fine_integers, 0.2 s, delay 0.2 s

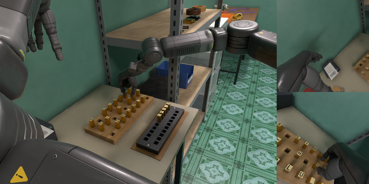R 662 -129 855, 0 0 -100, 98 21 0, 9, tips 15 30 124, 15 64 125, 7 44 74, -10 41 66, -22 39 60. L 620 161 1133, 0 0 -100, -100 0 0, 96, tips 15 12 123, 21 -106 124, 4 -106 125, -13 -107 122, -28 -104 102. Base. Camera 139 345 1283, 60 -61 -51, -73 -68 -5
66185,-12873,85516,-19699,-24450,30,920,1520,2976,12430,1529,6426,12549,664,4364,7363,-999,4052,6605,-2152,3868,5973,62000,16119,113312,22211,-22206,-28,9600,1508,1199,12309,2108,-10566,12423,400,-10620,12530,-1252,-10689,12155,-2813,-10438,10221,0,0,0

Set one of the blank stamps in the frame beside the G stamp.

66209,-12874,83137,-19703,-24444,44,101,1520,3476,12430,1644,5770,12556,659,4375,7353,-1013,4073,6586,-2108,3916,5939,62014,16120,113288,22214,-22211,-48,9600,1508,1197,12309,2108,-10566,12423,400,-10620,12530,-1252,-10689,12155,-2813,-10438,10221,2,3,0
